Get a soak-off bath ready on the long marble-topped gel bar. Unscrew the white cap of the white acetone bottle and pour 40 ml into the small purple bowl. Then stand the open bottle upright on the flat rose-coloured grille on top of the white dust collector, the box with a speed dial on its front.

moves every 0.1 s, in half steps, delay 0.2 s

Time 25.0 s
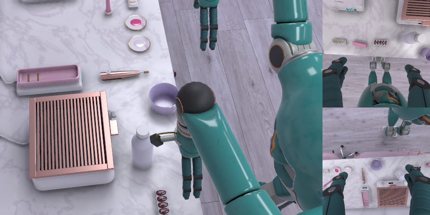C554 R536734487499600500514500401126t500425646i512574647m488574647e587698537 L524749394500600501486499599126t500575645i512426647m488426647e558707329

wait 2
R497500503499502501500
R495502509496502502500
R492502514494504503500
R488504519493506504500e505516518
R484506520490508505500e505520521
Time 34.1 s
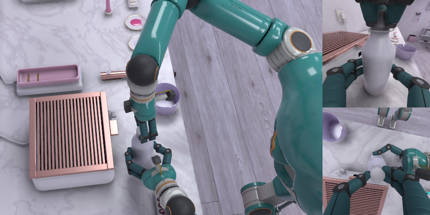C554 R499780435500600500554500416023t500481645i512521646m488521646e525724506 L499803433459526588591500542052t500536645i512468646m488467646e556783315

R497498497500390500500e496510499
R499498499499392501500
R500498497499392501500
R500500497500392500500
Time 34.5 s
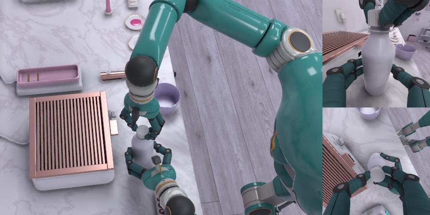C554 R498779434500600500598500482023t500481645i512521646m488521646e523727505 L499803434460526588591500542052t500536645i512468646m488467646e556782315

R500498497501392501500e497508497
R503498497499392501500
R503498497499392501500
R501498499499394501500 L500500500
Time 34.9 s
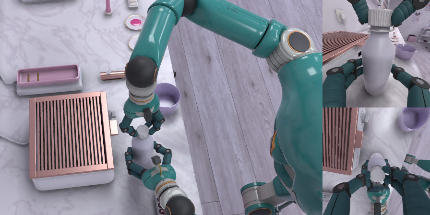C554 R499779434500600500581500559023t500481645i512521646m488521646e522730504 L499803433460526588591500541052t500536645i512468646m488467646e556782315

R501498499499390501500e497506497
R504498498500392500500
R504498498500392500500
R503498500499392501500
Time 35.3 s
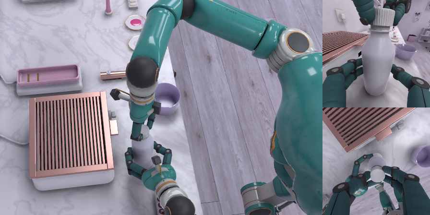C554 R499779433500600500514500599023t500481645i512521646m488521646e522732504 L499803433460526588591500541052t500537645i512468646m488467646e556782315

R501498501497392500500
R503498503499392499500e499508501
R503498500500392500500
R503498500500392500500
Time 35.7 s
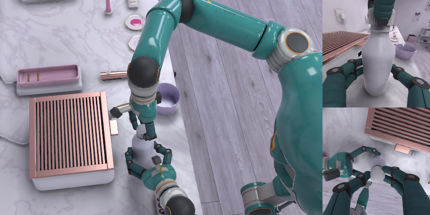C554 R499779433500600500438500578023t500481645i512521646m488521646e521735504 L500803433460526588591500541052t500537645i512468646m488467646e556782315

R503498503499392499500
R502498504499392499500e499508501
R500498503500392500500
R500498503500392500500e500500500
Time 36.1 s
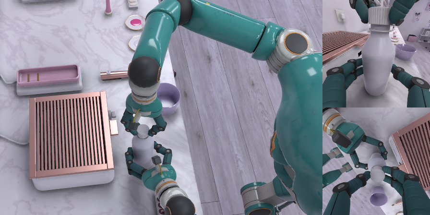C554 R500779434500600500400500509023t500481645i512521646m488521646e520737504 L500803433460526588591500541052t500537645i512468646m488468646e556782315

R500498503499392499500e504486504
R499498504499400499500
R499496501500438500500
R500492500500478500500
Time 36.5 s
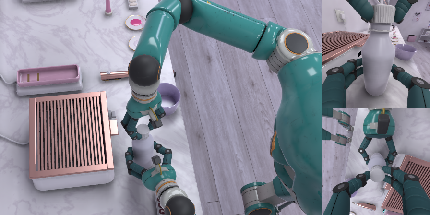C554 R500779434500600500423500436023t500481645i512521646m488521646e521736505 L500803433460526588591500541052t500537645i512468646m488467646e556782315

R500484500
R499478501500500500500
R500484500
hold
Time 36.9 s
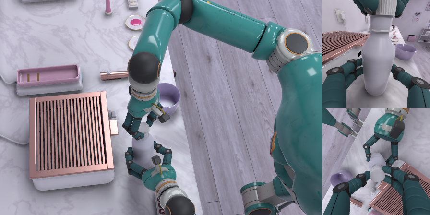C554 R500775435500600500430500429023t500481645i512521646m488521646e521735504 L499803433460526588591500541052t500537645i512468646m488467646e556782315

hold
hold
R491498527500514500500
R482496557500530500500
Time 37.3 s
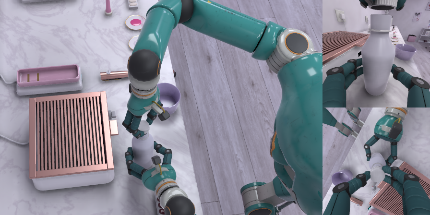C554 R500775434500600500430500429023t500481645i512521646m488521646e521735504 L499803433460526588591500541052t500537645i512468646m488467646e556782315

R476502581500542500500e526496566
R473514590500548500500e529502568
R475536589500548500500e531512567
R476556584501546499500e529520560
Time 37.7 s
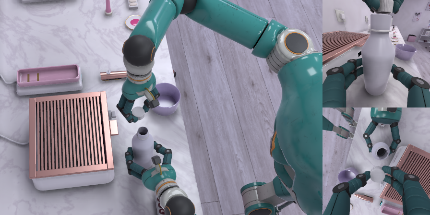C554 R495776450500600500412500452023t500481645i512521646m488521646e526735517 L499803433460526588591500541052t500537645i512468646m488467646e556782315

R476562581500546500500e530520556
R474560580501544501500 L500498500
R477562580501544501500 L500488500
R476562581500544500500 L500478500
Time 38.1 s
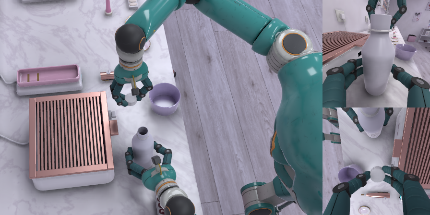C554 R490788468500600500401500484023t500481645i512521646m488521646e533739529 L499803433460526588591500541052t500537645i512468646m488467646e556782315

R476560579500544500500 L500468500
R478558570500540500500 L500466500
R485558551500528500500 L500470500
R491558533501518501500 L500478500
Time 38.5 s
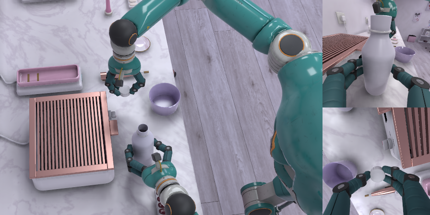C554 R484802485500600500401500517023t500481645i512521646m488521646e539744537 L499797433460526588591500541051t500536645i512468646m488468646e555779315

R496554516501510501500 L500488500
R499548504
R499534501
R500522500
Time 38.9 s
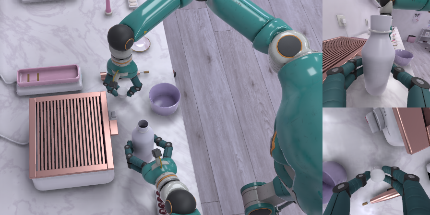C554 R483814490500600500403500525023t500481645i512521646m488521646e539748539 L499794433460526588591500541051t500536645i512468646m488468646e555777314

hold
hold
hold
R499504499
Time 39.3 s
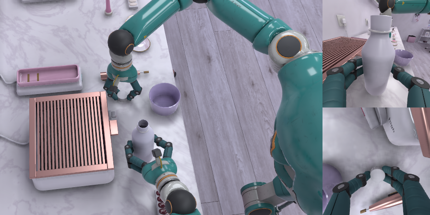C554 R483816490500600500403500525023t500481645i512521646m488521646e539749539 L500794433460526588591500541051t500536645i512468646m488468646e555777314

R499508499 L500498500
R500500500 L500500500
hold
hold
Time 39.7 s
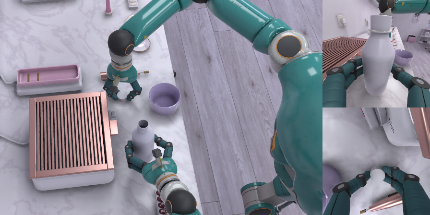C554 R483816490500600500403500525023t500481645i512521646m488521646e539749539 L500794433460526588591500541051t500536645i512468646m488468646e555777314

hold
hold
hold
Rt500523490i500482493m500482494 L500496508492502503500
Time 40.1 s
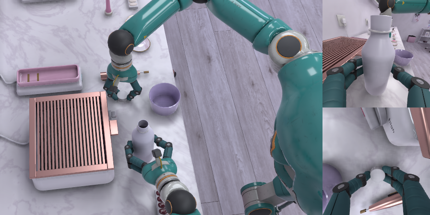C554 R483816490500600500403500525023t500481645i512521646m488521646e539749539 L500794433460526588591500541051t500536645i512468646m488468646e555777314

Rt500510497i500492498m500492498 L501494517482504508500
R500500500t500499500i500501500m500501500 L501494525473506511500
R500496500t500498500i500502500m500502500 L502494530469508512500
R500484500t500498500i500503500m500503500 L503492532468508514500
